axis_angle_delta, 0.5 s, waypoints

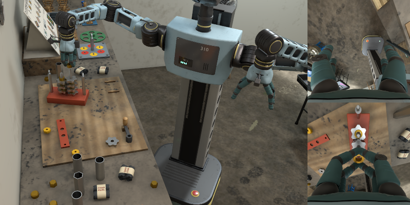R 288 -558 217, 0 -1 -100, -94 -35 0, 0, tips 19 -3 130, 19 4 131, -19 3 129, -19 -3 129. L 377 293 364, 0 0 -100, 0 -100 0, 112, tips 19 66 131, 19 -66 131, -19 -66 131, -19 66 131. Base. Camera 1447 324 1051, -75 -29 -59, -40 92 6

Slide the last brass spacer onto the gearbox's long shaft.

right position: -0.1 0.1 -4.8; rotation: -0.92 -0.39 -0.04 0.6; gripper: 0.0; thumb: 0.0 1.0 -0.5; index: 0.0 -1.8 -1.1; middle: 0.0 -1.3 -0.7; ring: 0.0 1.4 -0.9
left position: 0.0 0.0 0.0
base: 0.0 0.0 0.0
